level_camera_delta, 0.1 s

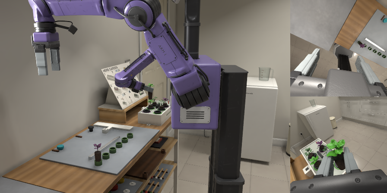R 24 370 1662, 81 39 45, 48 1 -88, 28. L -325 128 912, 0 100 0, 7 0 100, 94. Base. Camera 613, 0 24 97, 100 1 0

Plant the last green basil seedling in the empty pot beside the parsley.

R521507520501492499495 L499500500 B500500500
